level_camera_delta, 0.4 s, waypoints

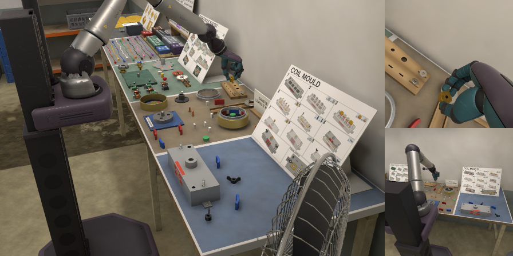R 148 581 1587, 1 100 0, 95 -1 32, 16, tips 15 32 124, 23 64 125, 6 62 125, -10 43 56, -22 42 51. Base. Camera 706, -2 46 89, 100 4 0

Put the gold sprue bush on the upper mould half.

R452500340500500500485t501516494i499493498m500491496r500500500l500500500 B500500500
